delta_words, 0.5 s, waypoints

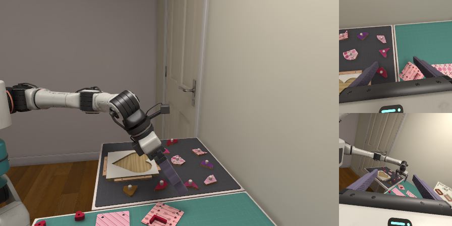R -467 116 333, 73 7 68, 67 -27 -69, 128. L 26 360 563, 52 85 9, 27 -7 -96, 128. Base. Camera 435, 1 28 96, 100 -3 0

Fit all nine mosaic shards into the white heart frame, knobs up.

R right 0 L right 14 up 21 away 43 tipaway 6 ccw 10 tipright 5
